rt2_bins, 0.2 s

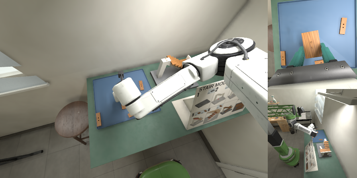R 748 166 132, 41 5 -91, 12 -99 0, 53. Base. Head -17 60. Camera 506 176 611, 48 -15 -87, -29 -96 0

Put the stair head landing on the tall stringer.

0 139 96 142 128 128 124 134 128 128 128 128 128
